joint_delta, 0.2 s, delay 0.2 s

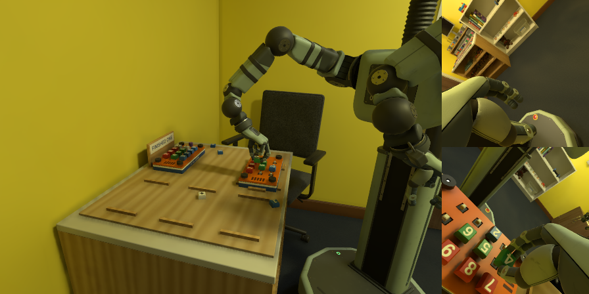R joints 115 6 -24 85 -63 -49 -106, 429 -236 95, 0 0 -100, -63 78 0, 18, tips 13 24 104, 20 55 105, 6 55 105, -8 35 48. L joints 128 15 34 111 67 -48 129, 358 239 151, 1 0 -100, 86 -51 1, 35, tips 12 -15 104, 20 -63 105, 6 -63 105, -9 -34 56. Torso joints 712. Base. Camera 948 436 433, -45 -83 -33, -88 48 0

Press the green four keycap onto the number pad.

R465479520474505502488485t502519494i499490497m499491496r500501499 L501501500501500501500501t500500500i500500500m500500500r500500500 B500500500
